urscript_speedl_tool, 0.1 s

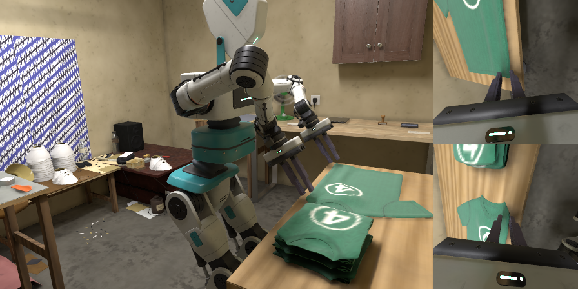R 277 393 910, 46 84 -30, -70 55 46, 22. L 487 391 1228, 46 84 -30, -70 55 46, 22. Base. Camera 1212, -1 24 97, 100 4 0

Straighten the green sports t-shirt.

speedl(in_tool([0.005, -0.013, -0.039, -0.38, 0.03, -0.03]), a=5) # right
rq_move(212) # right
speedl(in_tool([-0.006, -0.012, -0.043, -0.39, 0.01, 0.00]), a=5) # left
rq_move(210) # left
set_base([0.000, 0.000, 0.00])
